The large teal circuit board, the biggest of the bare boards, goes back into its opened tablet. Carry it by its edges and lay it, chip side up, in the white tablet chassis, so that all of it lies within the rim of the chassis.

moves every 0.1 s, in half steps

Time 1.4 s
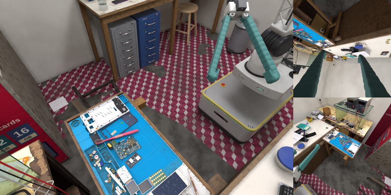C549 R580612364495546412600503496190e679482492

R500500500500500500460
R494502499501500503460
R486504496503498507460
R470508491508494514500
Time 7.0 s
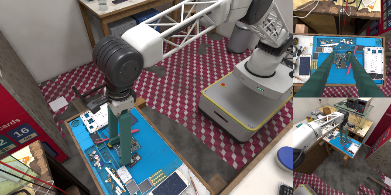C549 R463665326487599494449499586070e579560410

hold
hold
R500502500
R500500500502500501489
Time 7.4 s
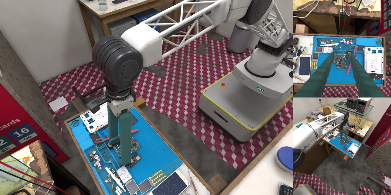C549 R463665326487599493449499586070e579560410

hold
hold
hold
hold
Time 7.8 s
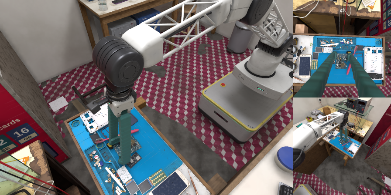C549 R463665326487599494449498586064e580560409

hold
hold
hold
hold
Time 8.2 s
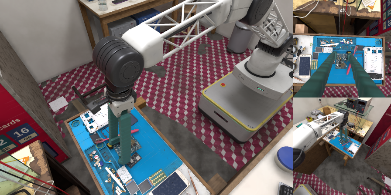C549 R463665326487599494449498586064e580560409

hold
hold
hold
hold
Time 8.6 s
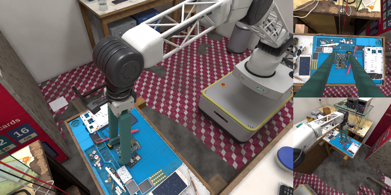C549 R463665326487599494449498586064e580560409

R500500500
R500494500
R500484500
R500476500
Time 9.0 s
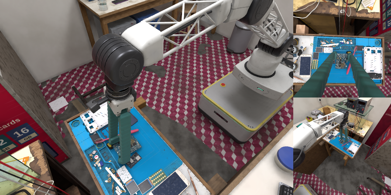C549 R463663326487599494449498586064e580560409

R500470500
R500468500
R500474500
R500484500
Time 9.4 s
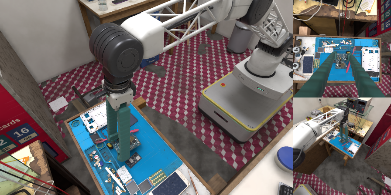C549 R463657326487599494449498586064e580560409

hold
hold
hold
hold
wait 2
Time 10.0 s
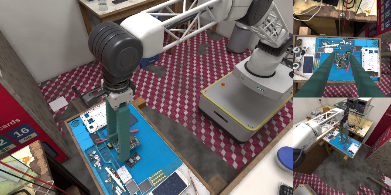C549 R463657326487599494449498586064e579561409

R495498509
R489498519
R478498536498498499500
R469498551
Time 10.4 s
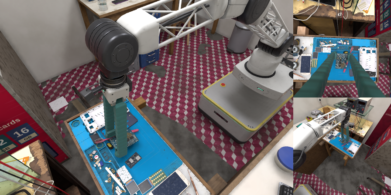C549 R459657331487599494448499585064e578561411

R457496570498498499500
R449496579500496500500
R444496588
R445500586501498498500
